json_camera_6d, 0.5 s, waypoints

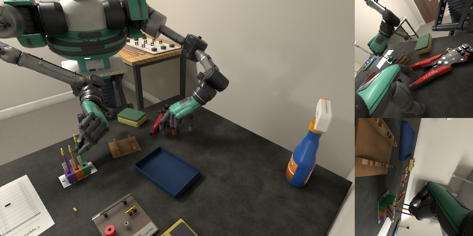R -256 82 554, -39 80 -45, 87 16 -47, 0, tips 15 38 124, 16 53 126, 6 44 65, -10 42 58, -22 41 53. L 1 40 748, -8 85 52, 98 -2 19, 84, tips 15 3 124, 24 -96 125, 6 -96 125, -10 -40 66, -21 -39 60. Base. Camera 457, 0 -84 -54
{"right": {"position": [-0.256, 0.082, 0.554], "rotation": [0.304, 0.571, 0.763, 0.868, 0.164, -0.469], "gripper": 0.000, "thumb": [0.015, 0.038, 0.124], "index": [0.016, 0.053, 0.126], "middle": [0.006, 0.044, 0.065], "ring": [-0.010, 0.042, 0.058], "little": [-0.022, 0.041, 0.053]}, "left": {"position": [0.001, 0.040, 0.748], "rotation": [-0.172, -0.524, 0.834, 0.982, -0.021, 0.190], "gripper": 0.084, "thumb": [0.015, 0.003, 0.124], "index": [0.024, -0.096, 0.125], "middle": [0.006, -0.096, 0.125], "ring": [-0.010, -0.040, 0.066], "little": [-0.021, -0.039, 0.060]}, "base": [0.000, 0.000, 0.000]}

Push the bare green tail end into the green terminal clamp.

{"right": {"position": [-0.256, 0.085, 0.556], "rotation": [0.311, 0.564, 0.765, 0.865, 0.165, -0.473], "gripper": 0.000, "thumb": [0.015, 0.045, 0.122], "index": [0.017, 0.045, 0.123], "middle": [0.006, 0.044, 0.065], "ring": [-0.010, 0.042, 0.058], "little": [-0.021, 0.040, 0.053]}, "left": {"position": [0.000, 0.040, 0.749], "rotation": [-0.173, -0.523, 0.834, 0.981, -0.018, 0.192], "gripper": 0.082, "thumb": [0.015, 0.003, 0.125], "index": [0.024, -0.096, 0.125], "middle": [0.006, -0.096, 0.125], "ring": [-0.010, -0.041, 0.066], "little": [-0.021, -0.039, 0.059]}, "base": [0.000, 0.000, 0.000]}
